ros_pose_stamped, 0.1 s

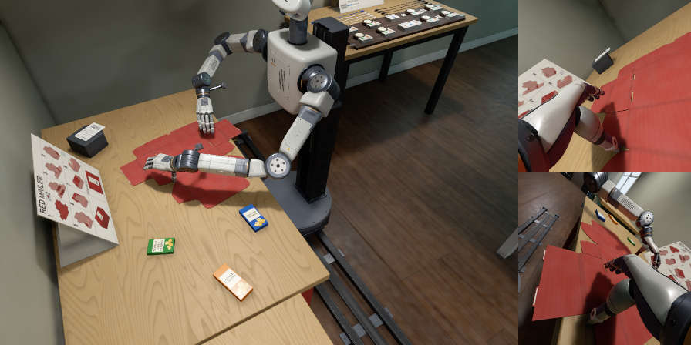R 403 -164 27, 8 26 -96, 30 91 27, 96, tips 17 -12 123, 21 106 124, 4 106 125, -13 107 122, -28 104 102. L 696 33 35, 23 -31 -92, -55 74 -39, 96, tips 13 12 123, 21 -106 124, 4 -106 125, -13 -107 122, -28 -104 102. Base. Camera 803 1122 1041, -32 -63 -71, -88 47 -1
right_pose: {position: {x: 0.4030, y: -0.1644, z: 0.0274}, orientation: {x: 0.158, y: 0.978, z: 0.134, w: 0.021}}
right_gripper: {position: 0.0960}
right_thumb: {thumb_x: 0.0165, thumb_y: -0.0125, thumb_z: 0.1229}
right_index: {index_x: 0.0211, index_y: 0.1057, index_z: 0.1242}
right_middle: {middle_x: 0.0040, middle_y: 0.1063, middle_z: 0.1253}
right_ring: {ring_x: -0.0125, ring_y: 0.1067, ring_z: 0.1216}
right_little: {little_x: -0.0281, little_y: 0.1044, little_z: 0.1022}
left_pose: {position: {x: 0.6958, y: 0.0327, z: 0.0348}, orientation: {x: -0.309, y: 0.930, z: -0.187, w: 0.062}}
left_gripper: {position: 0.0960}
left_thumb: {thumb_x: 0.0128, thumb_y: 0.0116, thumb_z: 0.1227}
left_index: {index_x: 0.0211, index_y: -0.1057, index_z: 0.1242}
left_middle: {middle_x: 0.0040, middle_y: -0.1062, middle_z: 0.1253}
left_ring: {ring_x: -0.0125, ring_y: -0.1069, ring_z: 0.1215}
left_little: {little_x: -0.0282, little_y: -0.1044, little_z: 0.1022}
base: {forward: 0.0000, left: 0.0000, turn_left: 0.000}

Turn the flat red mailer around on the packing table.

right_pose: {position: {x: 0.3826, y: -0.1434, z: 0.0273}, orientation: {x: 0.111, y: 0.985, z: 0.131, w: 0.016}}
right_thumb: {thumb_x: 0.0166, thumb_y: -0.0114, thumb_z: 0.1230}
right_ring: {ring_x: -0.0126, ring_y: 0.1067, ring_z: 0.1216}
left_pose: {position: {x: 0.7092, y: 0.0235, z: 0.0330}, orientation: {x: -0.314, y: 0.926, z: -0.199, w: 0.069}}
left_thumb: {thumb_x: 0.0131, thumb_y: 0.0082, thumb_z: 0.1230}
base: {forward: 0.0000, left: -0.0002, turn_left: 0.000}
